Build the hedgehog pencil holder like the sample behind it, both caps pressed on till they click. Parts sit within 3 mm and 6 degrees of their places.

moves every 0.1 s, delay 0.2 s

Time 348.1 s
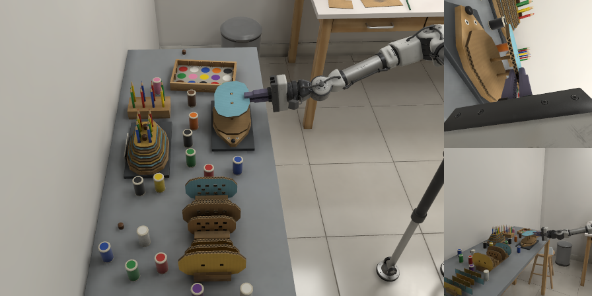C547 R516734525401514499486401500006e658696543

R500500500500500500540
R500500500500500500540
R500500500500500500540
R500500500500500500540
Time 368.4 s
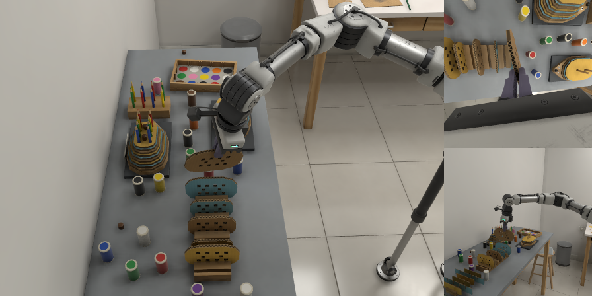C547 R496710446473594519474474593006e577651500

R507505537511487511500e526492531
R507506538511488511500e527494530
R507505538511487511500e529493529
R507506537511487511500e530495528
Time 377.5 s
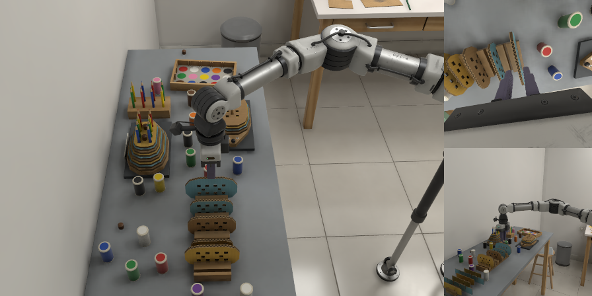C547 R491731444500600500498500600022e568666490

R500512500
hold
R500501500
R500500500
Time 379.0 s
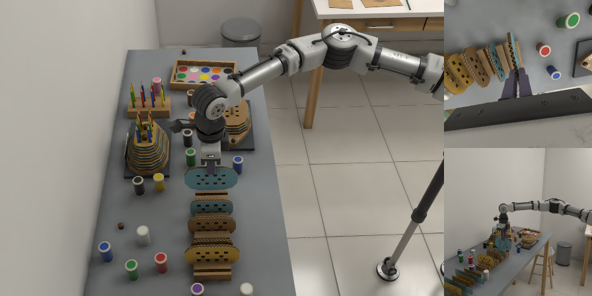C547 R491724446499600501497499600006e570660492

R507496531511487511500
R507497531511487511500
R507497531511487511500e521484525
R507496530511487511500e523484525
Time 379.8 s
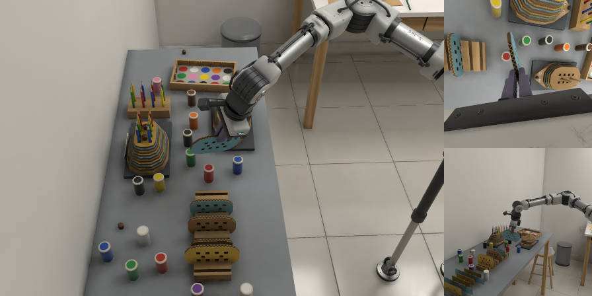C547 R497719469465591523469465588006e587648513

R507495529511488511500
R507496529510488511500
R507495529510487511500
R507495529511487511500e530492519
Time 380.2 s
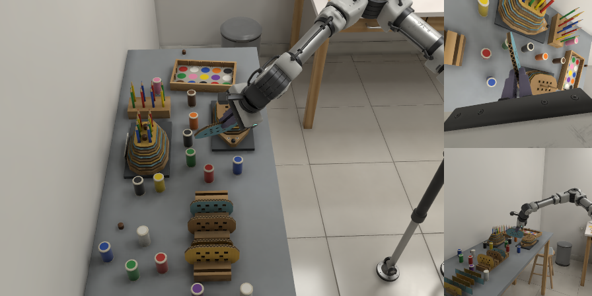C547 R500717481447580529461447575006e598644521

R507495529511487511500
R507495528511487511500
R508495528511487511500
R508494527511487512500
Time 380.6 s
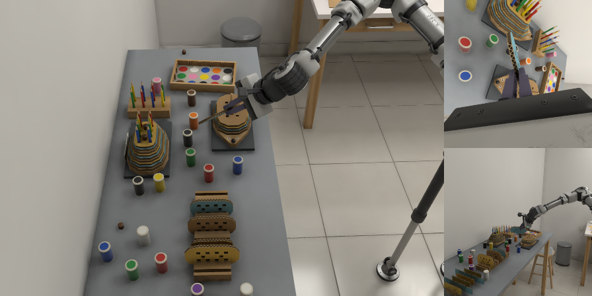C547 R502715493430566528458430558006e610642529

R508495527511487512500
R508495527511487511500
R508495527511487511500
R508494527511487511500
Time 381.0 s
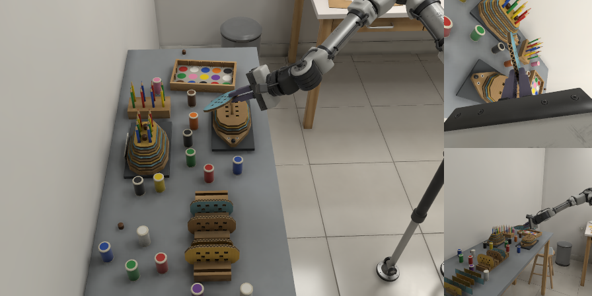C547 R506713504416549523461416539006e624646537

R509495527510487511500e539523515
R509494527510487512500e538520512
R509496526511487512500e535523510
R509503525511487511500e535541510
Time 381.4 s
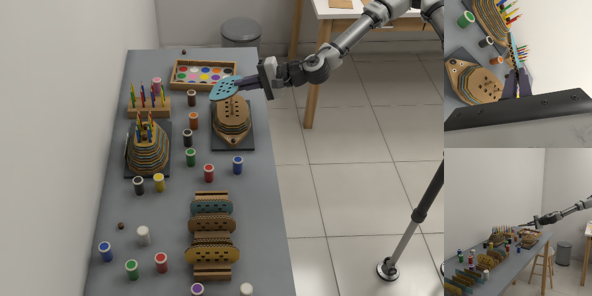C547 R509711514407533513470407520006e640654542

R509513523510488510500e536561509
R506527516507492507500
R503535508504496504500e512550501
R501534501e502533499
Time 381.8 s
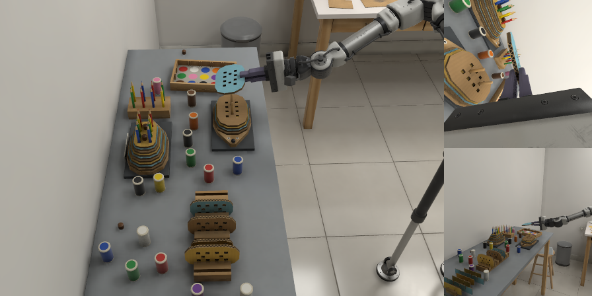C547 R513714524402518501482402502006e653673546

R500526500
R500515500
hold
hold
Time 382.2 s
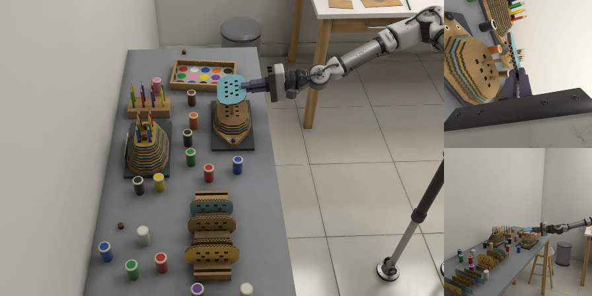C547 R513726525401516499484401499006e653684545

hold
hold
R501507500
R501514500499499501500
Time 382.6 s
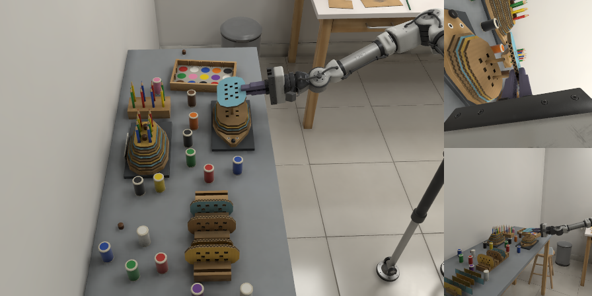C547 R513726525401516499484401500006e653684545

R501516500
R501512501
R501508500
R501507500
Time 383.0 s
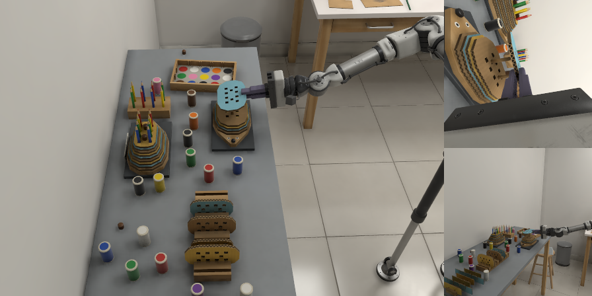C547 R514731525401515498485401500006e655692544

R500505499
R500503500
hold
hold
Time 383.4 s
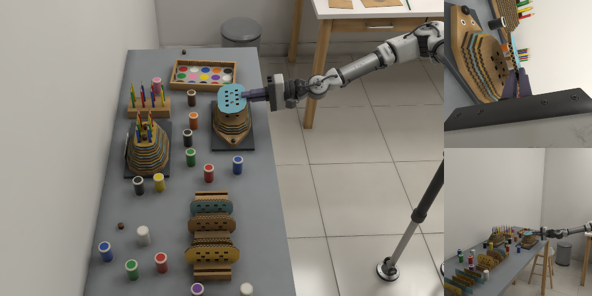C547 R514733525401515499485401500006e655694543

hold
R500500500500500500540
R500500500500500500540
R500500500500500500540
R500500500500500500540
R500499500500500500540
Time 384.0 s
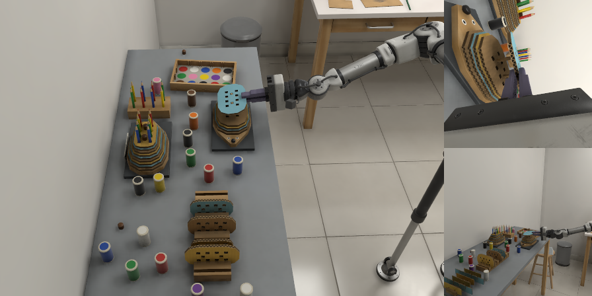C547 R514734525401515498485401500016e655694543

R500499500500500500538
R500500500
hold
hold
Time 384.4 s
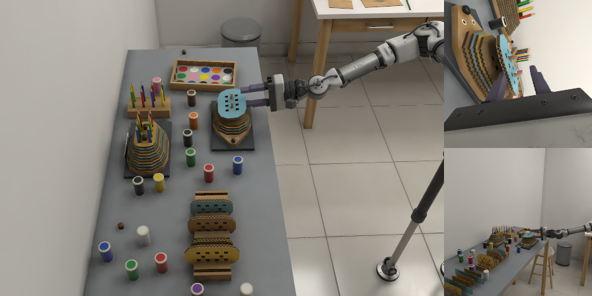C547 R514733525401515498485401500056e655694544

hold
R505499500
R515497500
R519491499500501500500
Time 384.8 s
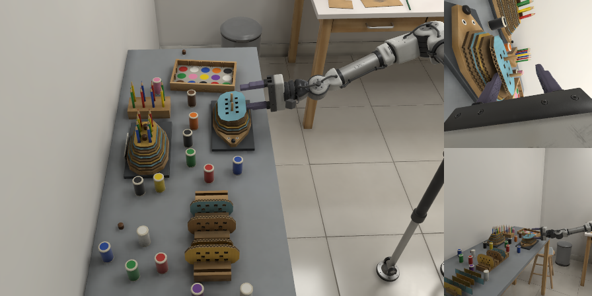C547 R514734525401515498485401500068e656694543

R515482496499502499500
R504481485496504497497
R495489472493508493500
R489497461490511490493
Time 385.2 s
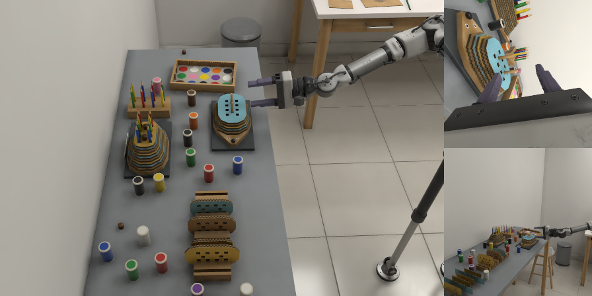C547 R520728523401517501483401503068e658684545

R488500457490513489500e443458496
R488500456489513489490e444470491
R489500455489513488500e443477486
R489500455489513488497
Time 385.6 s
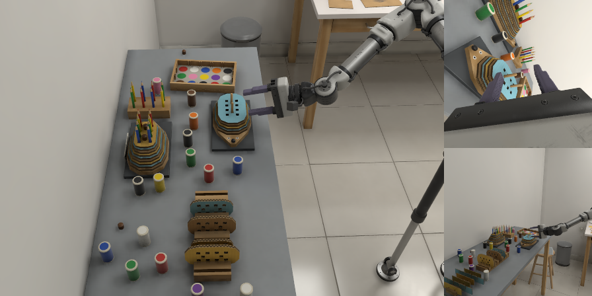C547 R515727507406531513472406520058e637666544

R490501454489513488500
R490501454489513489496
R490501454489514488500
R490501455489513488497
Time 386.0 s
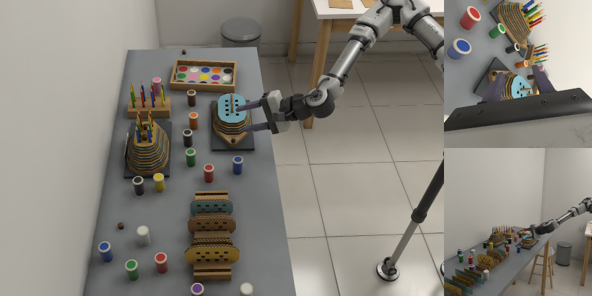C547 R511727489416549523463416540051e615660537

R490500454489513488500
R490500454489513489497e457508469
R490500453489513489500
R491501453489513488496
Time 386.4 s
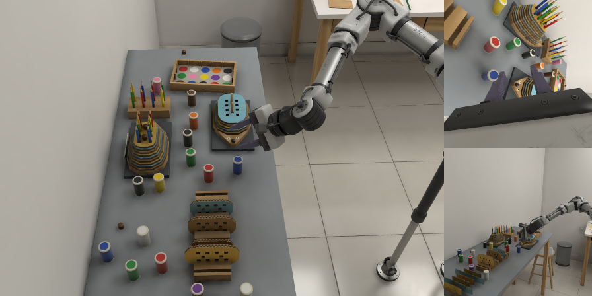C547 R507727470430565529459430559045e596661525

R491500453489513488500
R491500453489513489497
R491499453489513489500
R491500453489513489497
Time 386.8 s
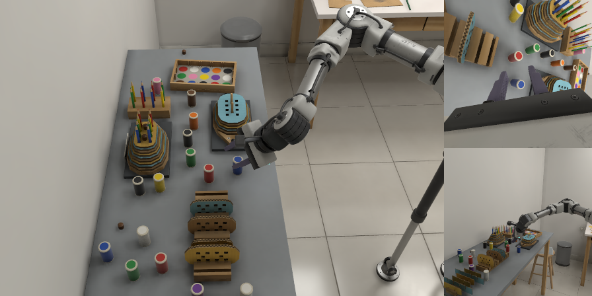C547 R503728451447580529462447576038e581665510

R491499452489513489500
R491499452489513489496
R490498452489513489500e480508455
R491499452489513489497e483506454
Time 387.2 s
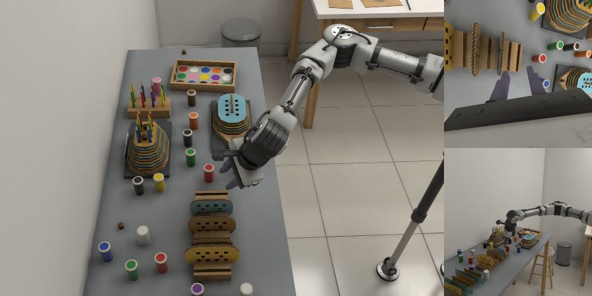C547 R499727432465591524470465589031e570670493

R491499451489513489500e485505451
R491498451489513489497
R490497452489512489500
R491499455490512490497
